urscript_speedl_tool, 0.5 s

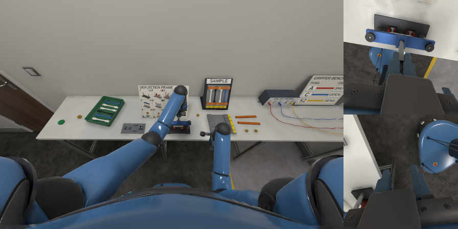R 270 764 296, 0 100 0, -4 0 -100, 40. L 52 678 489, 1 100 0, 100 -1 -1, 9. Base. Head 0 54. Camera 896, 0 81 59, 100 0 0

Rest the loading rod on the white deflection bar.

speedl(in_tool([0.000, 0.000, 0.000, 0.00, 0.00, 0.00]), a=5) # right
rq_move(146) # right
speedl(in_tool([0.002, 0.000, 0.020, 0.00, 0.00, 0.00]), a=5) # left
rq_move(255) # left
set_base([0.000, 0.000, 0.000])
set_head([0.00, 0.00])
